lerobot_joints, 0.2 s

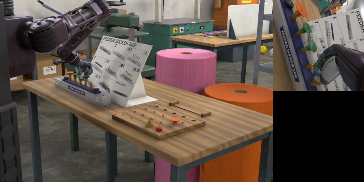R joints 109 13 -134 121 49 -77 110, 468 -62 86, 8 -34 -94, 100 7 6, 5, tips 15 25 91, 16 48 92, 5 37 56, -8 35 49, -18 34 45. Torso joints 639. Base. Camera -1039 -1154 550, 85 46 -27, 48 -88 0
{"j1.pos": 109.1, "j2.pos": 13.2, "j3.pos": -134.2, "j4.pos": 120.5, "j5.pos": 48.7, "j6.pos": -76.6, "j7.pos": 110.4, "grip.pos": 6, "thumb_x.pos": 14.9, "thumb_y.pos": 25.3, "thumb_z.pos": 91.2, "index_x.pos": 15.8, "index_y.pos": 47.8, "index_z.pos": 92.1, "middle_x.pos": 5.4, "middle_y.pos": 37.4, "middle_z.pos": 55.8, "ring_x.pos": -8.4, "ring_y.pos": 35.3, "ring_z.pos": 49.4, "little_x.pos": -17.9, "little_y.pos": 34.4, "little_z.pos": 44.7, "t1.pos": 639.2, "forward.pos": 0.0, "left.pos": 0.0, "turn_left.pos": 0.0}

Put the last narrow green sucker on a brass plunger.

{"j1.pos": 108.7, "j2.pos": 13.2, "j3.pos": -134.4, "j4.pos": 120.2, "j5.pos": 48.3, "j6.pos": -76.5, "j7.pos": 110.4, "grip.pos": 1, "thumb_x.pos": 15.3, "thumb_y.pos": 29.9, "thumb_z.pos": 89.5, "index_x.pos": 16.5, "index_y.pos": 43.3, "index_z.pos": 89.8, "middle_x.pos": 5.4, "middle_y.pos": 37.4, "middle_z.pos": 55.0, "ring_x.pos": -8.4, "ring_y.pos": 35.2, "ring_z.pos": 49.4, "little_x.pos": -17.5, "little_y.pos": 34.4, "little_z.pos": 44.7, "t1.pos": 639.2, "forward.pos": -0.1, "left.pos": -0.2, "turn_left.pos": 0.0}
